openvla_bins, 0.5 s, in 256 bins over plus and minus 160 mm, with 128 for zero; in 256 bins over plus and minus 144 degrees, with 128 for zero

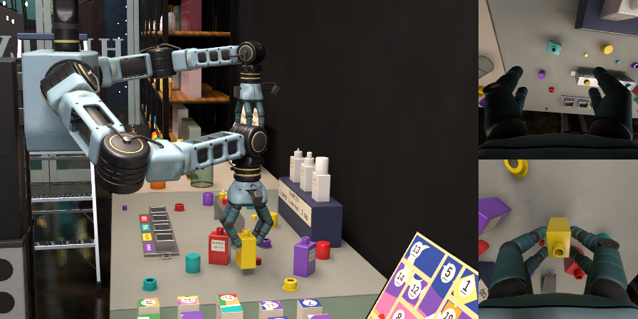R 16 174 1432, -1 98 19, -96 4 -27, 28, tips 19 -22 130, 19 23 131, -19 23 131, -19 -21 131. L 30 -95 1929, -2 98 19, 28 19 -94, 103, tips 19 59 131, 19 -60 132, -19 -60 132, -19 60 131. Base. Camera 523, 2 -98 -19

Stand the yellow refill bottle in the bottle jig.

101 56 146 128 130 128 30 128 128 128 128 128 128 128 128 128 128 128 128 137 201 154 129 88 120 147 128 117 128 128 140 128 128 140 128 128 116 128 128 128 128
